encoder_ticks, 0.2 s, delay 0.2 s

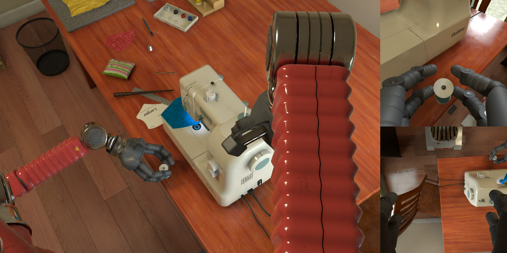R joints 143 7 -113 66 141 -99 -37, 471 -12 590, 0 0 -100, 0 100 0, 126, tips 18 -74 147, 18 74 147, -18 74 147, -18 -74 147. L joints -21 30 18 113 -102 59 -146, 407 332 67, 60 -56 -58, -68 -73 0, 18, tips 18 17 147, 18 -17 147, -18 -20 148, -18 20 148. Torso joints 467. Camera 255 -187 1098, 24 49 -84, 86 -51 -6
3677,2125,761,2804,3657,922,1629,126,18,-74,147,18,74,147,-18,74,147,-18,-74,147,1810,2393,2254,3334,882,2721,387,18,18,17,147,18,-17,147,-18,-20,148,-18,20,148,467

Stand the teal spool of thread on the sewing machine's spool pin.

3677,2125,761,2804,3657,922,1629,126,18,-74,147,18,74,147,-18,74,147,-18,-74,147,1801,2448,2325,3479,885,2785,552,18,18,17,146,18,-18,146,-18,-11,145,-18,12,145,467
